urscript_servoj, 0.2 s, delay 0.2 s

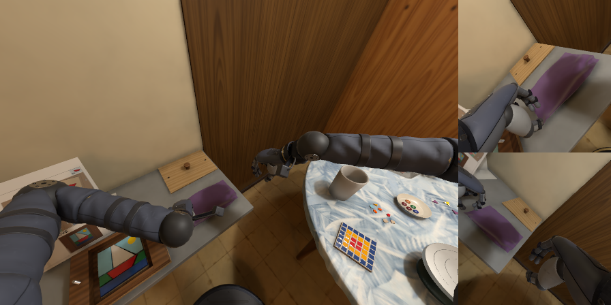R joints 101 53 -108 121 73 -45 30, 483 -124 174, 0 0 -100, 70 71 0, 21, tips 15 29 124, 24 64 125, 6 64 125, -10 40 66, -22 39 60. L joints 68 39 -103 138 27 -105 119, 371 136 65, 0 0 -100, -94 -34 0, 20, tips 15 -29 124, 24 -64 125, 6 -65 125, -10 -40 66, -21 -39 59. Torso joints 697. Base. Camera 133 0 614, 73 0 -68, -1 -100 0
servoj([1.7598, 0.9336, -1.8900, 2.1086, 1.2726, -0.7804, 0.5162]) # right
rq_move(200) # right
set_thumb([0.015, 0.029, 0.124]) # right
set_index([0.024, 0.064, 0.125]) # right
set_middle([0.006, 0.064, 0.125]) # right
set_ring([-0.010, 0.040, 0.066]) # right
set_little([-0.022, 0.039, 0.060]) # right
servoj([1.1944, 0.6874, -1.8002, 2.4155, 0.4759, -1.8295, 2.0831]) # left
rq_move(201) # left
set_thumb([0.015, -0.029, 0.124]) # left
set_index([0.024, -0.064, 0.125]) # left
set_middle([0.006, -0.065, 0.125]) # left
set_ring([-0.010, -0.040, 0.066]) # left
set_little([-0.021, -0.039, 0.059]) # left
set_torso([0.697])
set_base([0.000, 0.000, 0.0000])

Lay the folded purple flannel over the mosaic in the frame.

servoj([1.7595, 0.9321, -1.8901, 2.1087, 1.2711, -0.7814, 0.5183]) # right
set_index([0.024, 0.065, 0.125]) # right
set_middle([0.006, 0.065, 0.125]) # right
set_little([-0.021, 0.039, 0.060]) # right
servoj([1.2578, 0.7430, -1.7916, 2.4571, 0.4940, -1.7319, 1.9378]) # left
rq_move(127) # left
set_thumb([0.015, -0.014, 0.124]) # left
set_index([0.024, -0.078, 0.125]) # left
set_middle([0.006, -0.080, 0.125]) # left
set_little([-0.021, -0.039, 0.060]) # left
set_base([0.000, 0.000, 0.0002])
